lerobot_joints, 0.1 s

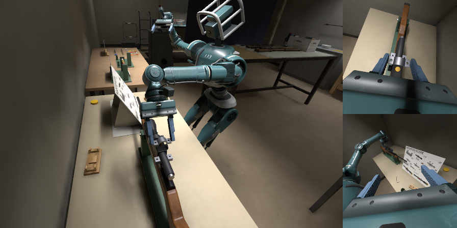R joints 75 84 -24 121 -47 65 -4, 343 -219 472, 46 81 -36, 85 -52 -8, 110. L joints 113 44 -120 46 -110 89 88, 573 595 269, 1 65 -76, 100 -1 1, 57. Torso joints 333. Base. Camera 699 972 629, -31 -77 -55, -94 33 7
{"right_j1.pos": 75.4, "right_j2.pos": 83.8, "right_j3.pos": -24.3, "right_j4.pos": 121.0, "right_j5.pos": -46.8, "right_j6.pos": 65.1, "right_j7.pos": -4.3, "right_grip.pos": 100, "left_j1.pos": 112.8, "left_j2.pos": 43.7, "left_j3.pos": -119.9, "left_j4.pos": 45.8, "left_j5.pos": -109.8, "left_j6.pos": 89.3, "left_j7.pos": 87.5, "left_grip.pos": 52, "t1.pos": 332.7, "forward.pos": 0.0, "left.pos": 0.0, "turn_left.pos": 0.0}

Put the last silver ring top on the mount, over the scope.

{"right_j1.pos": 75.5, "right_j2.pos": 83.8, "right_j3.pos": -24.3, "right_j4.pos": 121.0, "right_j5.pos": -46.9, "right_j6.pos": 65.1, "right_j7.pos": -4.3, "right_grip.pos": 100, "left_j1.pos": 112.2, "left_j2.pos": 43.6, "left_j3.pos": -119.9, "left_j4.pos": 44.9, "left_j5.pos": -109.7, "left_j6.pos": 88.8, "left_j7.pos": 87.3, "left_grip.pos": 43, "t1.pos": 332.7, "forward.pos": 0.0, "left.pos": 0.0, "turn_left.pos": 0.0}
